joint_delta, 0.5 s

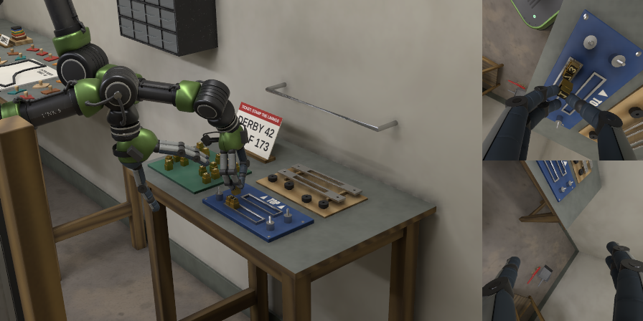R joints 2 -31 134 0 -102 0, 362 -231 229, 67 -2 -74, 74 -2 67, 126, tips 0 -75 146, 12 74 147, -12 74 147. L joints -25 7 79 -30 -73 -90, 516 44 80, 6 -23 -97, 58 80 -16, 6, tips 0 13 145, 12 -13 147, -12 -8 145. Torso joints 825. Base. Camera 348 -1615 888, 10 91 -41, 99 -13 -4

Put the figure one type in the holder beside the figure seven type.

R501500500501500499500i500500500m500500500 L488525452495508529494t500496498i500506498m500500500 B500500500
